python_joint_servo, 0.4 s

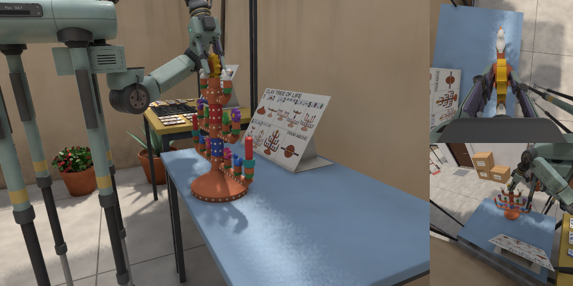R joints -29 107 43 121 57 93 157, 459 -263 387, 4 -44 -90, -99 -10 1, 32. Torso joints 617. Base. Camera 184 -1040 408, 31 91 -29, 94 -34 -5
arm.servo_j([-0.509, 1.864, 0.744, 2.108, 1.001, 1.626, 2.737])
arm.gripper.move(0.032)
torso.move(0.617)
base.move(0.000, 0.000, 0.000)

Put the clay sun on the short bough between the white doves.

arm.servo_j([-0.502, 1.880, 0.731, 2.083, 0.989, 1.640, 2.740])
arm.gripper.move(0.036)
